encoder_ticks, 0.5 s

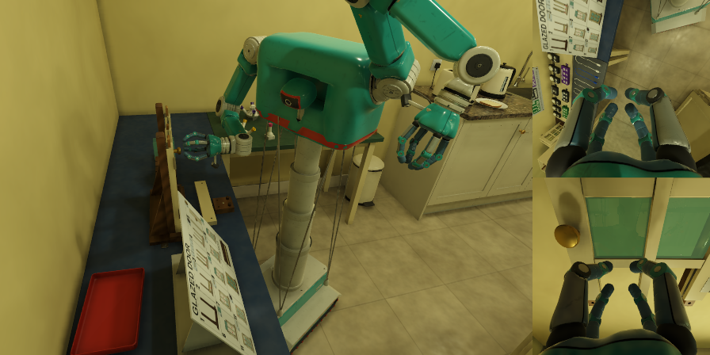R joints 2 33 -59 116 -73 -94 46, 371 -287 1025, 86 -51 2, 34 62 70, 36, tips 0 -25 123, 25 0 123, 0 24 123, -25 0 123. L joints 141 16 117 134 -112 -73 -75, 274 442 1261, 30 -15 -94, -81 -56 -16, 19, tips 0 16 123, 17 0 123, 0 -16 123, -17 0 123. Torso joints 612. Base. Camera 940 606 1585, -63 -55 -55, -69 72 7
2074,2422,1377,3372,1215,984,2575,36,0,-25,123,25,0,123,0,24,123,-25,0,123,3654,2225,3382,3578,772,1222,1192,19,0,16,123,17,0,123,0,-16,123,-17,0,123,612,0,0,2048

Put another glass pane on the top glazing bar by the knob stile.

1949,2465,1387,3377,1249,1003,2776,25,0,-19,123,20,0,123,0,20,124,-20,0,124,3653,2225,3382,3578,772,1221,1192,19,0,16,123,18,0,123,0,-17,123,-17,0,123,612,0,0,2048
